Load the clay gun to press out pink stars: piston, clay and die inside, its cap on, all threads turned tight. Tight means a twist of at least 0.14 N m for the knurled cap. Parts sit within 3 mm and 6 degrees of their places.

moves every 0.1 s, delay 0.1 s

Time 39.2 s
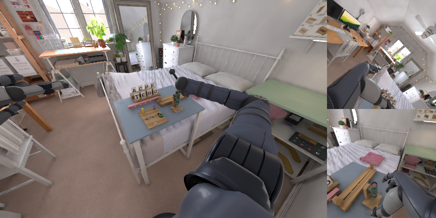C539 R522606413471586542578496562052t515500624i516592625m507543574r490540566l478539560e584570333 L434527298526511596596497474096t515512623i521394624m504394625r487393622l472396602e381565232

R478516485495489494500t501513483i501488483
R479516484496490493500t500509486i501490489
R479516484496490493500t500511491i501490495
R479516485495489494500t499501499i500501500
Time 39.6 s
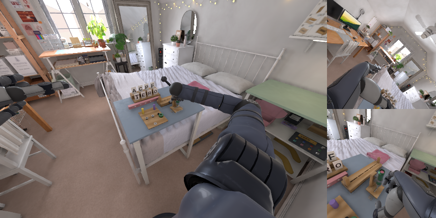C539 R513613406474591531567494574029t516515608i516575608m507543574r490540566l478539560e581576335 L434527298526511596596497474096t515512623i521394624m504394625r487393622l472396602e381565232

R478516484495489494500t500505499i500498499m500500498r500500498l500500498
R479516484496490493500t501504499i501497500m500500501r500500501l501500500
R479516484496490493500i501495500r500500501
R479517485495489493500l500500501
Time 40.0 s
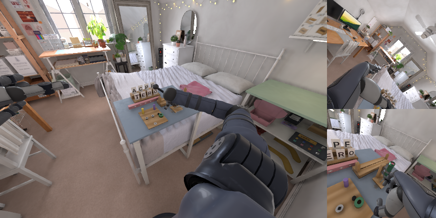C539 R504620398479596521553493584021t516522607i517571608m507543574r490540565l479539559e575584336 L434527298526511596596497474096t515512623i521394624m504394625r487393622l472396602e381565232

R478517484495489494500
R478516484496490494500t500502500
R479516484496489493500t500500499i500497499m500500499
R479517485495488492500t500501500i499500500
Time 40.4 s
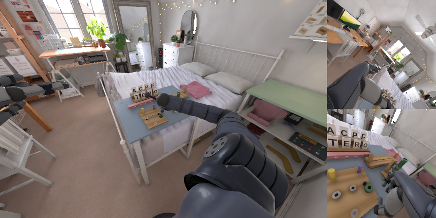C539 R494628391487598511538495592018t517524606i517570608m507543575r490540566l478539560e569591337 L434527298526511596596497474096t515512623i521394624m504394625r487393622l472396602e381565232

R480517486494488492500
R481517487495489493500
R484517488497491495500m500500501
R489518491498494496500
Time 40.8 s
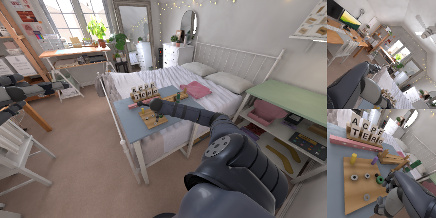C539 R486635385497600502521498598017t517524606i517570608m507543574r490540566l478539560e561597338 L434527298526511596596497474096t515512623i521394624m504394625r487393622l472396602e382565232

R493517495498496497500
R496511498
R499504499
hold
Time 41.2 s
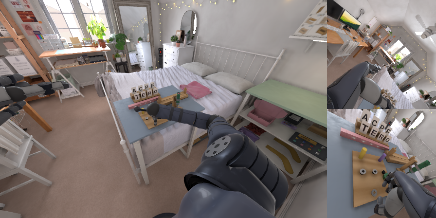C539 R484641383500600500516500599017t517524606i517570608m507543575r490540566l478539560e558600337 L434527298526511596596497474096t515512623i521394624m504394625r487393622l472396602e382565232

hold
hold
hold
R498508501
R496515501e497503500
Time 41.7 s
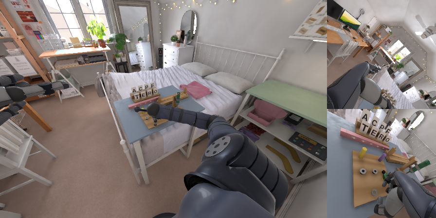C539 R484641383500600500516500599017t517524606i517570608m507543575r490540566l478539560e558600337 L434527298526511596596497474096t515512623i521394624m504394625r487393622l472396602e381565232

R496514500
R498508501
R499506500
R499505500
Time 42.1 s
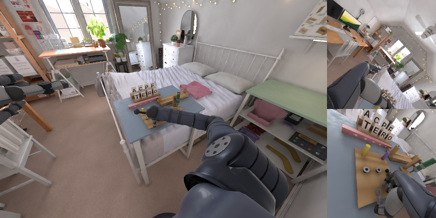C539 R482646383500600500516500599017t517524606i517570608m507543575r490540566l478539560e557601337 L434527298526511596596497474096t515512623i521394624m504394625r487393622l472396602e382565232

R499503500
hold
hold
R500500500t501505500i501495500
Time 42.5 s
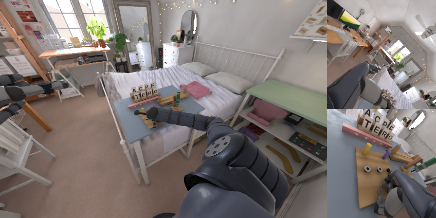C539 R482648383500600500516500599017t517524606i517570608m507543575r490540566l478539560e556602337 L434527298526511596596497474096t515512623i521394624m504394625r487393622l472396602e382565232

hold
Ri501495500
Ri500495500
Rt500501500i500495500
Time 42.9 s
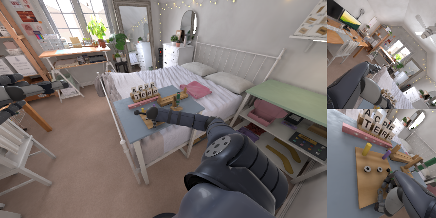C539 R482648383500600500516500599010t518529606i518564608m507543575r490540566l478539560e556602337 L434527298526511596596497474096t515512623i521394624m504394625r487393622l472396602e381565232

Rt500502500i501495500
Rt500503500i501495500
Rt500500499i500498499m500500499
Rt500503498i500496497m500500497r500500497l501501498
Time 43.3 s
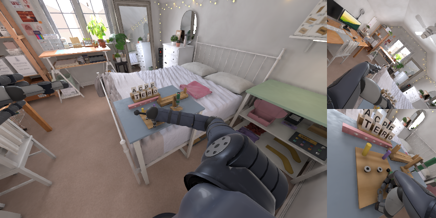C539 R482648383500600500516500599007t518530607i518561609m507543575r490540566l478539560e556602337 L434527298526511596596497474096t515512623i521394624m504394625r487393622l472396602e381565232

R500501500
Rt500505498i501495497m500500497r500500497l501500497
Rt500504498m500500497r500500497l500500498
Rm500500497r500500497l500500498
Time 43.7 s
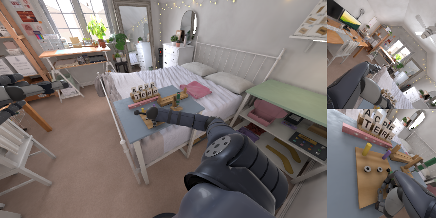C539 R482648383500600500516500599007t518531607i518561608m507544571r490540563l479539557e556602337 L434527298526511596596497474096t515512623i521394624m504394625r487393622l472396602e381565232

Rm500500497r500500497l500500498
hold
Rm500500497r500501498l500501498
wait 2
R500495500m500501498r499501498l500501498
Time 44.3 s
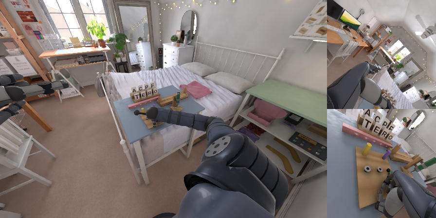C539 R482648383500600500516500599007t518531607i518562608m507544566r490541559l479540554e556602337 L434527298526511596596497474096t515512623i521394624m504394625r487393622l472396602e381565232

R500488500
R501480502
R505474504500501500500
R514468512500503500500
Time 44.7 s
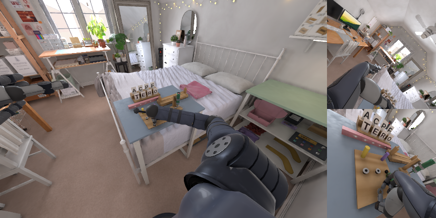C539 R482643383500600500516500599007t518531607i518561608m507545564r490542557l478541552e557600338 L434527298526511596596497474096t515512623i521394624m504394625r487393622l472396602e381565232

R524465520500504500500
R530467525500504500500
R532471528499504500500
R533472529499504500500
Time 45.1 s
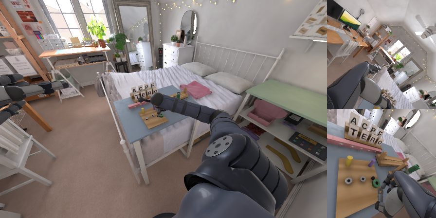C539 R491629391500600500521500598007t518531607i518561608m507545564r490542557l478541552e562593340 L434527298526511596596497474096t515512623i521394624m504394625r487393622l472396602e382565232

R534472529500505500500e517476501
R534473529501505500500
R534473529501504500500
R534473529500504500500
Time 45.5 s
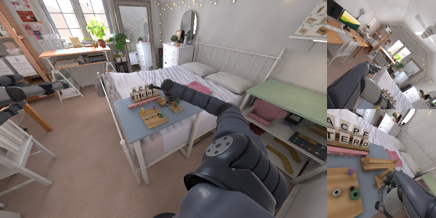C539 R506617404500600500528500596007t518531607i518561608m507545564r490542557l478541552e569583340 L434527298526511596596497474096t515512623i521394624m504394625r487393622l472396602e381565232

R534473529500505500500
R534475529501505500500
R532479528501505499500
R524490521500504499500
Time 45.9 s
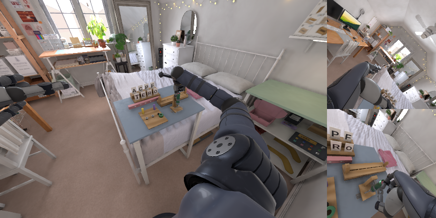C539 R521606417499600500535500594007t518531607i518561608m507545564r490542557l478541552e572577341 L434527298526511596596497474096t515512623i521394624m504394625r487393622l472396602e381565232

R514503512
R506506505501501500500
R502502501
hold
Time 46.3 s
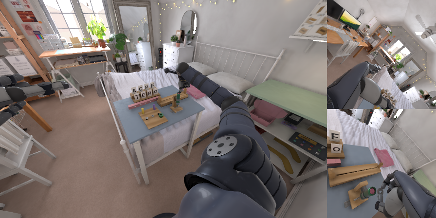C539 R528605423500600500538500592007t518531607i518561608m507545564r490542557l478541552e571576341 L434527298526511596596497474096t515512623i521394624m504394625r487393622l472396602e381565232

hold
hold
hold
hold
R494506502
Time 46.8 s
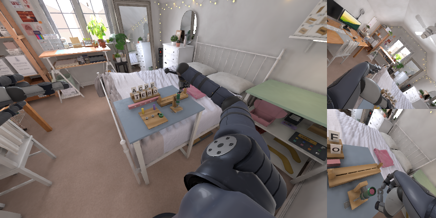C539 R528605423500600500538500592007t518531607i518561608m507545564r490542557l478541552e571576341 L434527298526511596596497474096t515512623i521394624m504394625r487393622l472396602e381565232

R488512504
R489512503
R495508502
R499505500
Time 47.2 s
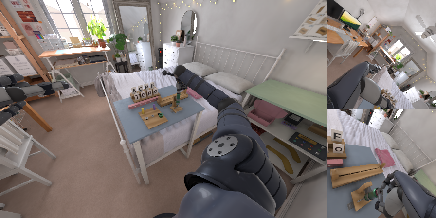C539 R525609424500600500538500592007t518531607i518561608m507545564r490542557l478541552e568579342 L434527298526511596596497474096t515512623i521394624m504394625r487393622l472396602e382565232

R500504499
R500502500
hold
hold
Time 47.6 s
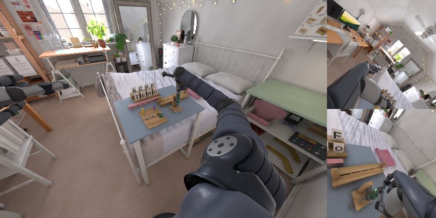C539 R525610425500600500538500592007t518531607i518561608m507545564r490542557l478541552e568580342 L434527298526511596596497474096t515512623i521394624m504394625r487393622l472396602e381565232

hold
hold
R501499499
hold
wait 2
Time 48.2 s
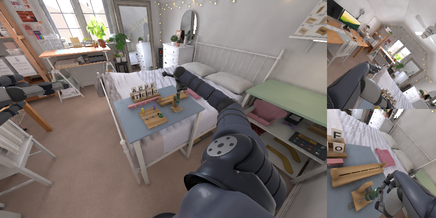C539 R525610424500600500538500592007t518531607i518561608m507545564r490542557l478541552e568579342 L434527298526511596596497474096t515512623i521394624m504394625r487393622l472396602e381565232

R500500500
hold
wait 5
Rt499502499i500497499
Rt501500500i500499500
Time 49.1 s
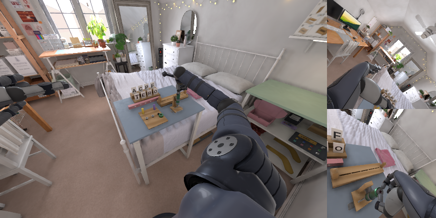C539 R525610425500600500538500592007t518531607i518561608m507545564r490542557l478541552e568579342 L434527298526511596596497474096t515512623i521394624m504394625r487393622l472396602e381565232

Rt500498500i500502500
Rt500496501i500503500
Rt499495500i499506499m500500501r500500501l500500501
Rt499498500m500499505r500498503l500500503
